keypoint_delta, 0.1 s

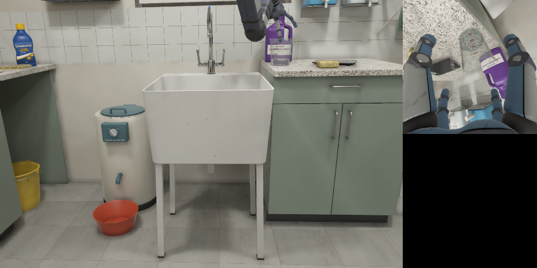R 394 5 1772, 30 80 52, 3 -55 83, 150, tips 0 -86 147, 86 0 147, 0 86 146, -86 0 147. Base. Camera 1097, -1 30 95, 100 2 0

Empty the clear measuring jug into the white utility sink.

R500500500500500500500500500t500501500i500500500m500500500r500500500 B504467536
